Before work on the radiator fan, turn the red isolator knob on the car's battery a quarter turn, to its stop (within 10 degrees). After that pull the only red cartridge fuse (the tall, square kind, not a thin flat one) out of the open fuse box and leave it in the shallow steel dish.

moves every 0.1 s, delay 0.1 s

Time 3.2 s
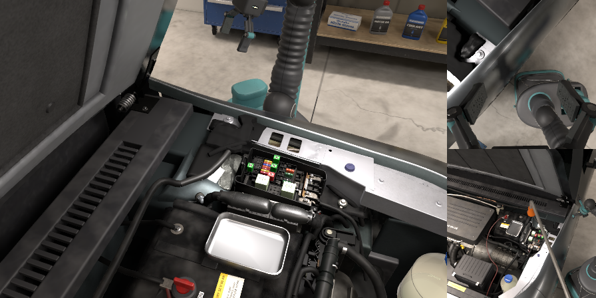C544 R508615475464593488459497591096e568611556

hold
R501500495499498501500
R503500488498496502500
R505500478497493503500
R506501467495489505494
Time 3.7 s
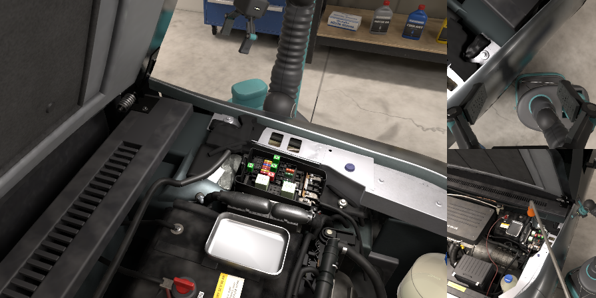C544 R509615472463592484456497590096e568611556

R507502457493487506500
R507502451492486507477
R506502447492486507500
R505503446492487507460
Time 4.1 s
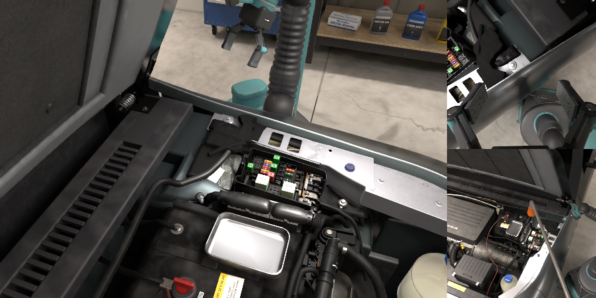C544 R512616453459586469440500580091e563610554

R502504446491489506467
R500504447491490506462
R499505447491490506500
R498506447491491507467
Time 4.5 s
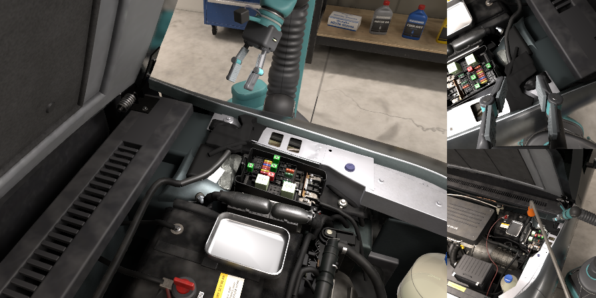C544 R513618430458577453428502569035e559608546

R497507447492492507500
R496507447492492506483
R494508447492492505500
R493508448491493506500
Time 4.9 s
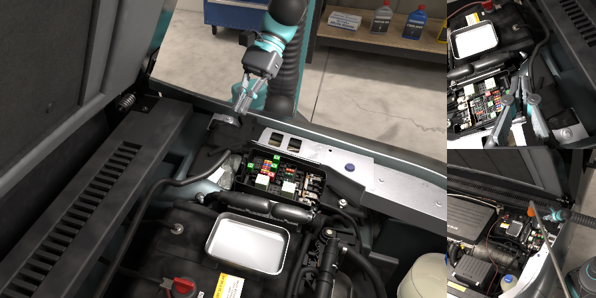C544 R511621408458568440420503559000e557607535

R492509448492494506500
R492509449492494505500
R491511448492494505500
R491511449492494505500
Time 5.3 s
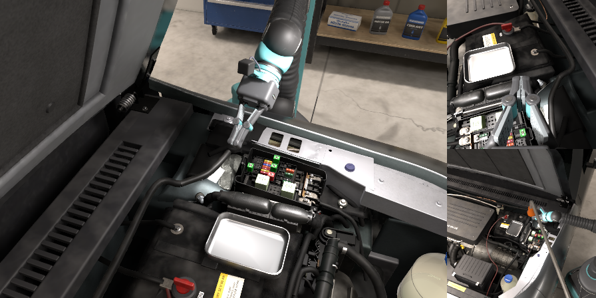C544 R508624385459557429414502552000e553608521

R492512449493494505500
R492511449493495505500
R492513449493495504500
R492513450493495503500
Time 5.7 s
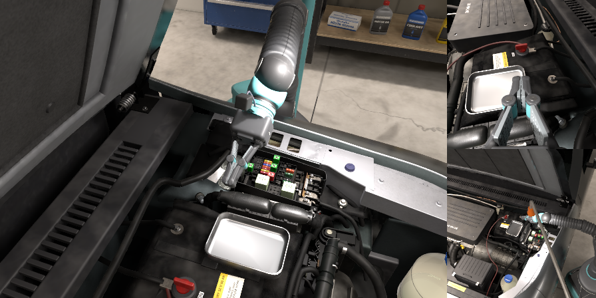C544 R505630363461548421410501544000e550612505

R493512455494496503500
R495512461495497503500
R496509470495497502500
R497507479497498502500
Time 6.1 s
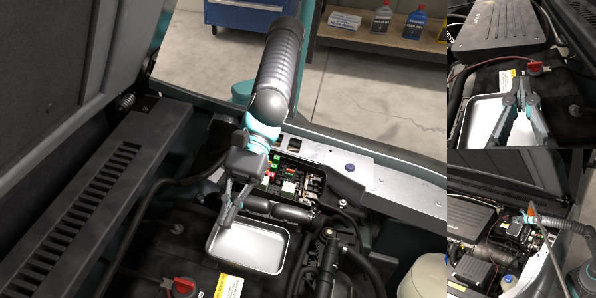C544 R503635345464540416408500539000e546618489

R498503488498499501500
hold
hold
hold
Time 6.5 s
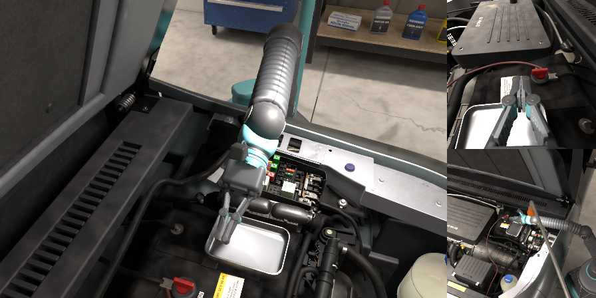C544 R503636341465538414407500538000e545620484

R499502499
R495508496501501500500
R490515491503502499500
R485521486504502498500
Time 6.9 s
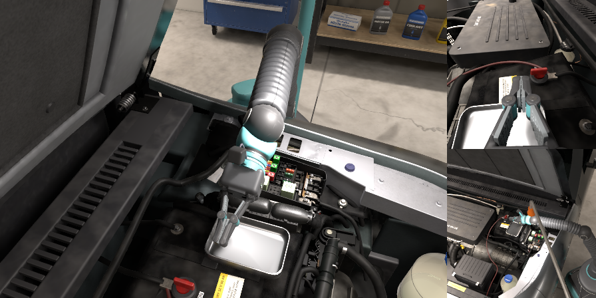C544 R501638339464539415408500539000e544621483

R483523483503502498500
R485520483502502499500
R488513483502502500500
R491507485
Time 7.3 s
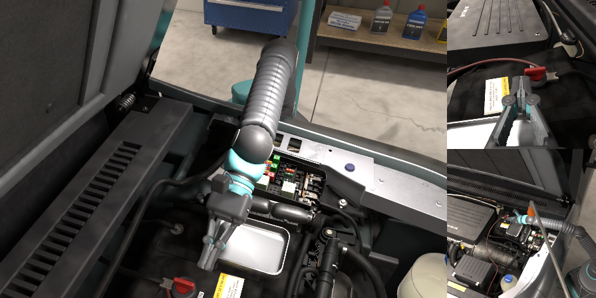C544 R495647332463543418409500541000e541627475

R494503487
R496500489
R497500489
R496499490
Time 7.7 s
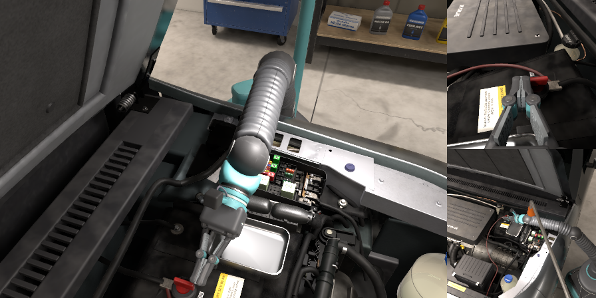C544 R492648327462544419409500542000e539633468

R494501490
R493502492
R492502495
R491502497
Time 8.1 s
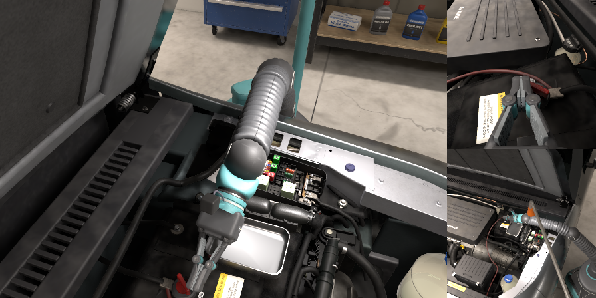C544 R491648324462544418409500542000e538636464

R489502499
R488502501
R487502502
R489502503
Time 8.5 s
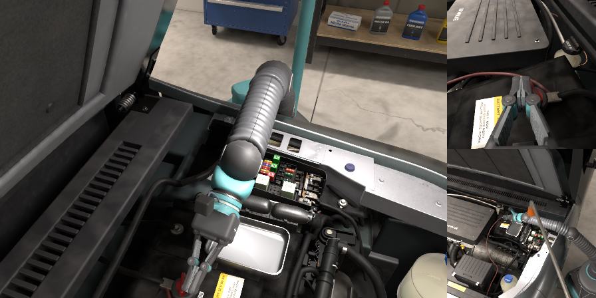C544 R489648324463543418409500541000e536637463

R492502503
hold
hold
R498498505
R505494508
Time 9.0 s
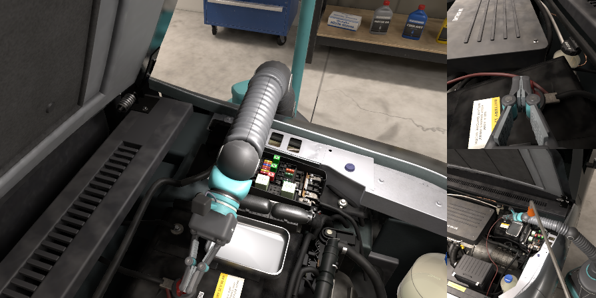C544 R488648324463543418409500541000e536637463

R515485518
R523478528501501500500
R530478535503499499500
R533483539505499498510
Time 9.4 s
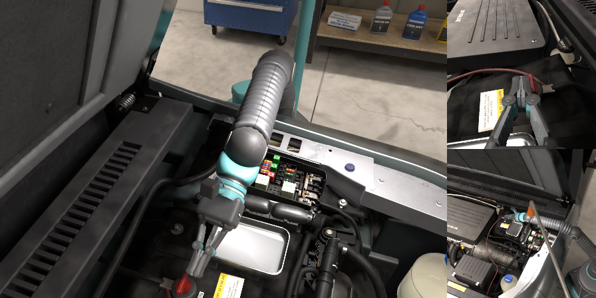C544 R492642331462544419409500542000e539630470

R532486543506498498507
R531489545507498497515
R527493546508498497500
R527495547509498496526
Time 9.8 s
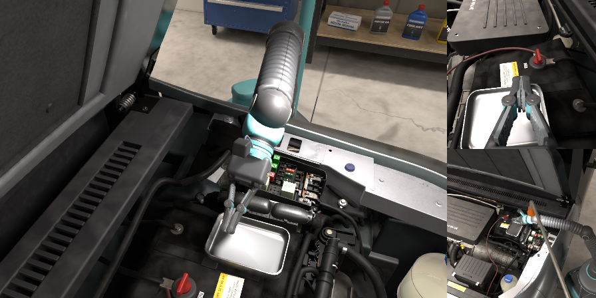C544 R506637348466551421408500540000e546618488

R525498548509498496500
R525499549509498496524
R524501548509498496500
R525502548509498497500
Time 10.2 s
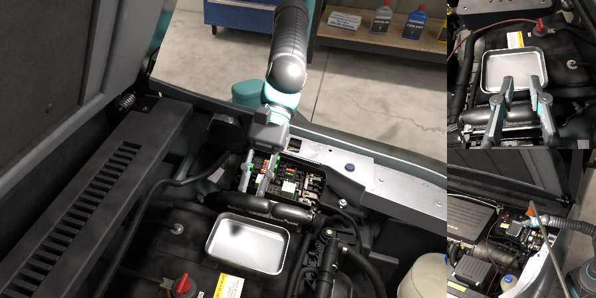C544 R518635369471561427407500537029e551611506

R524505548508498497500
R523506548508498497500
R520507542507498497500
R516508536505498498500
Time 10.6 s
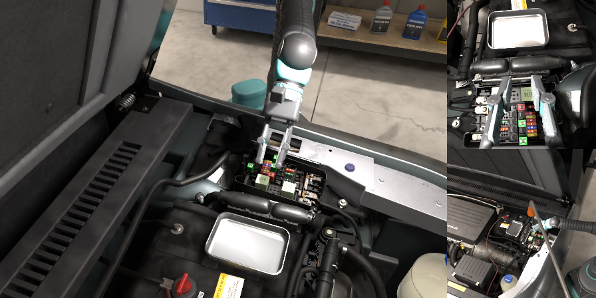C544 R528637389475570433406499534029e555608523

R511507527503499498500
R507505518502500499500
R503503508
R501501503
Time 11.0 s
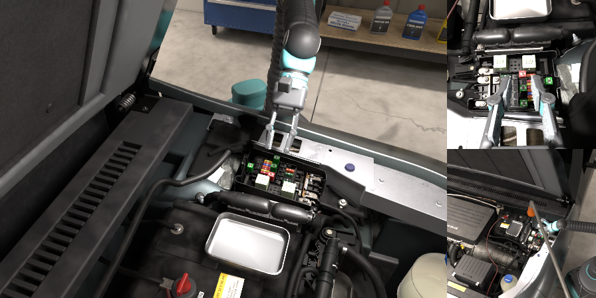C544 R533640402478574436406500533029e556607534

hold
hold
R499504497
R497509494
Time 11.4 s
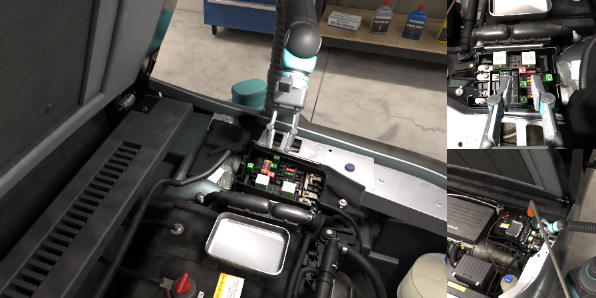C544 R534640402478574437406500533029e556607535

R496515490
R496518489500499500500
R496519489
R496517491
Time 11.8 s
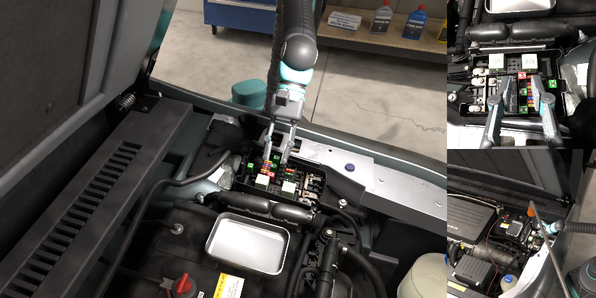C544 R532647398478574437405500532029e556607531

R497513492
R498510494
R498508496
R499505497
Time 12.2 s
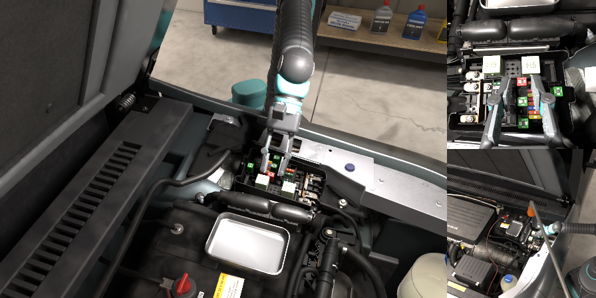C544 R531652395478574437405500532029e556608528

hold
R500501500
hold
R500500500500500500472
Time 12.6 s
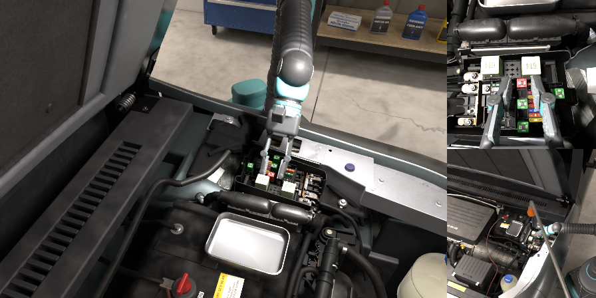C544 R530653395478574437405500532029e555608527

hold
hold
hold
hold
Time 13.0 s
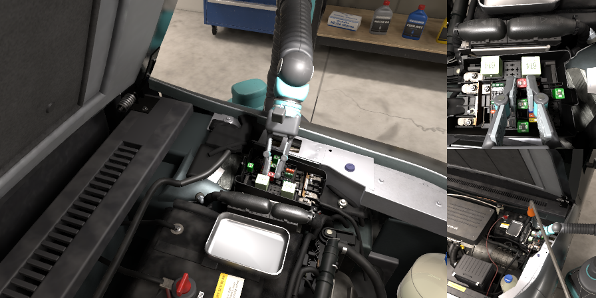C544 R530653395478574437405500532014e555608527

hold
R500500500
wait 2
R500496500
R500493500
R500487500
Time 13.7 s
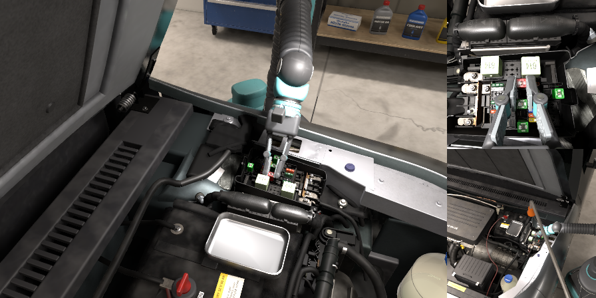C544 R530653395478575437405500532013e555608527

R500480500
R500480500
R500482500
R500483500
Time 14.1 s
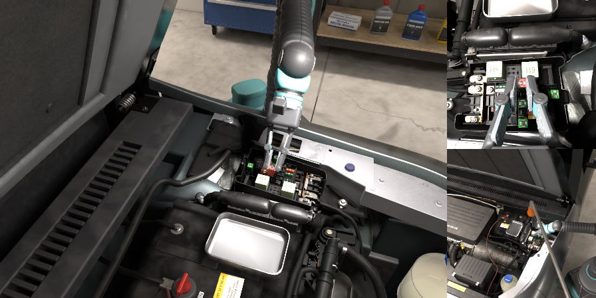C544 R530647394478574437405500532013e555608527

R500485500
R500491500
hold
hold
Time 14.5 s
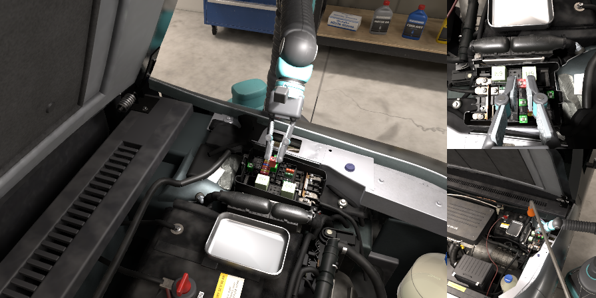C544 R530640395478574437405500532013e555608527

R498499494
R496497488
R493496478501501499500
R490495470501502498500
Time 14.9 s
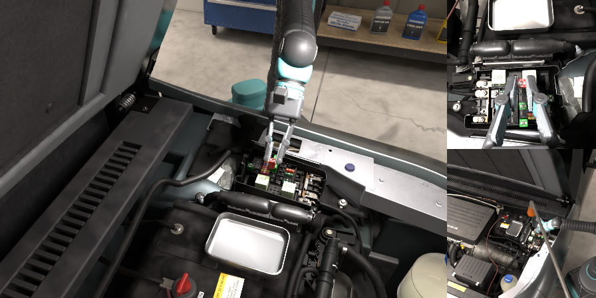C544 R530640392478574437405500532013e555608524

R487497462502504498500
R485498458502504498500
R485500455502504498500
R485501455501504498500
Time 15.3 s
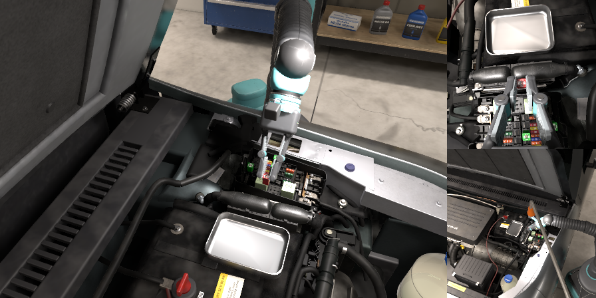C544 R524638377478577440407502537013e552611505

R485504456501504499500
R485506459501503499500
R488508465
R491508471
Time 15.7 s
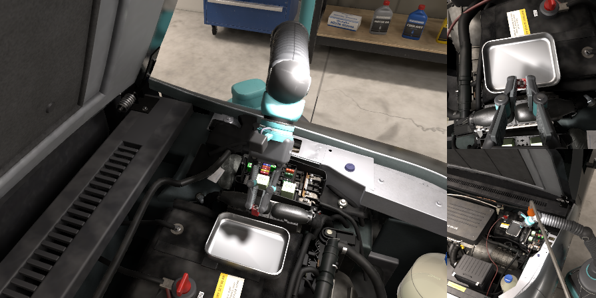C544 R518640358477579444409503542013e547621482

R494508479
R495508487
R498504494
hold
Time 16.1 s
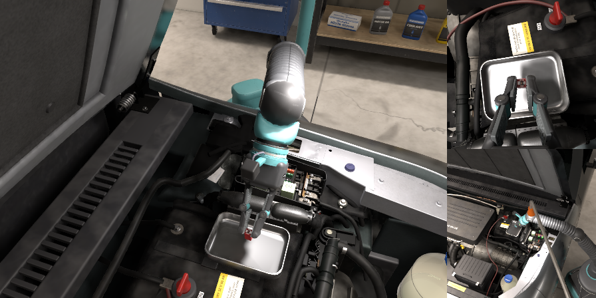C544 R515643349477579444409503542013e545628472

R500500500
hold
R500500501
R501503503498500502500
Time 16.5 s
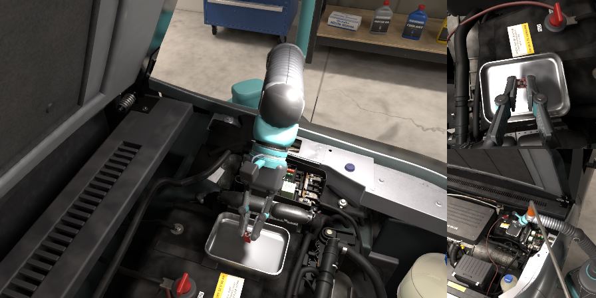C544 R514644348477579443409503542013e545629471

R502506505496500503500
R502509505495500504500
R502511503494500505500
R501511501495500505500
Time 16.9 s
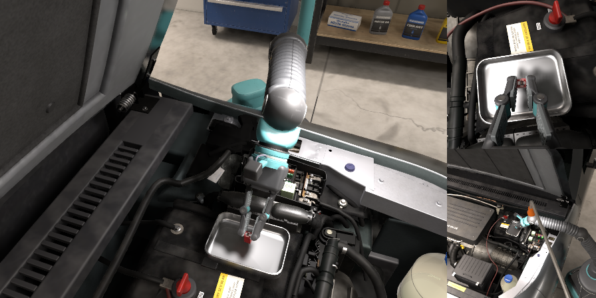C544 R515647350473574439409501542013e546624478

R500508501496500503500
R500506500497500502500
R500504501
R500503500
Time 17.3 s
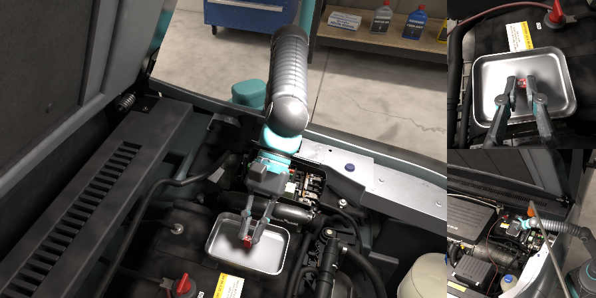C544 R515650350470569435409499542013e548621483

hold
hold
hold
R500500500500500500523
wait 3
